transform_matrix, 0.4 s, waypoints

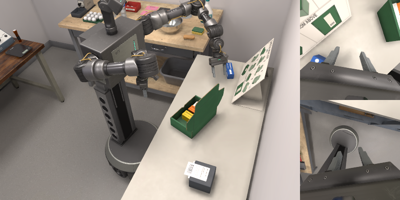R 247 -8 142, 0 0 -100, 62 -79 0, 50. L 551 407 118, 32 -27 -91, -64 -77 0, 64. Base. Camera 1085 -848 1292, -48 50 -72, 79 61 -11
right matrix: 0.787 0.617 0.001 0.247 0.617 -0.787 0.001 -0.008 0.002 0.000 -1.000 0.142; gripper: 0.050
left matrix: 0.696 -0.640 0.325 0.551 -0.579 -0.768 -0.273 0.407 0.424 0.002 -0.906 0.118; gripper: 0.064
base: 0.000 0.000 0.000

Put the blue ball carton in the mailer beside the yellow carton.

right matrix: 0.787 0.617 0.002 0.247 0.617 -0.787 0.001 -0.008 0.002 0.000 -1.000 0.141
left matrix: 0.522 -0.817 0.246 0.548 -0.742 -0.577 -0.341 0.577 0.421 -0.005 -0.907 0.120
